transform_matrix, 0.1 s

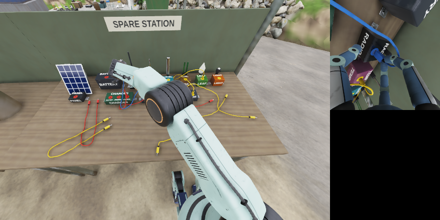R 695 401 104, 73 1 -69, 69 1 73, 39, tips 0 -67 147, 9 2 146, -7 2 146. Base. Head -3 54. Camera 57 206 582, 58 -3 -81, -5 -100 0
matrix: -0.011 0.685 0.728 0.695 1.000 0.005 0.010 0.401 0.003 0.728 -0.685 0.104; gripper: 0.039; thumb: 0.000 -0.067 0.147; index: 0.009 0.002 0.146; middle: -0.007 0.002 0.146
base: 0.000 0.000 0.000
head: -0.050 0.949

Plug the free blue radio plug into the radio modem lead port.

matrix: -0.011 0.688 0.726 0.695 1.000 0.005 0.010 0.402 0.003 0.726 -0.688 0.102; gripper: 0.048; index: -0.015 -0.001 0.132; middle: 0.014 -0.001 0.133
head: -0.052 0.947
